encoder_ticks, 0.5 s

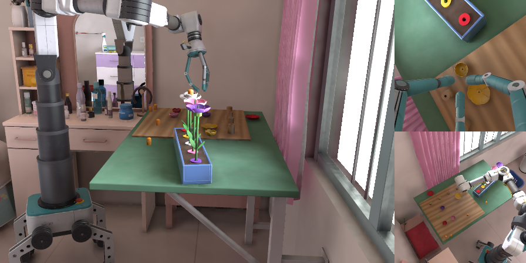R joints 84 47 -94 99 70 -99 -38, 605 -352 983, 2 -38 -92, -1 92 -38, 21, tips 0 -17 200, 15 8 199, -15 9 199. Torso joints 437. Base. Camera 22 -1792 1253, 35 89 -28, 93 -36 2
3004,2581,974,3178,2840,919,1617,21,0,-17,200,15,8,199,-15,9,199,437,0,0,2048

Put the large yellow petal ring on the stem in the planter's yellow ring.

2949,2272,870,2778,2854,942,1089,22,0,-17,200,15,8,199,-15,9,200,437,0,0,2048
